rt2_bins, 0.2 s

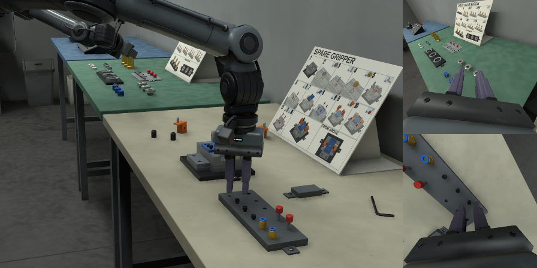R 498 -573 51, 0 0 -100, -87 50 0, 21. L 496 477 190, 57 73 -38, 66 -69 -32, 29. Base. Camera 91 -1489 455, 32 90 -28, 94 -33 2

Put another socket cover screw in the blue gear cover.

0 128 127 126 128 128 128 199 128 128 128 128 128 128 177 128 128 128
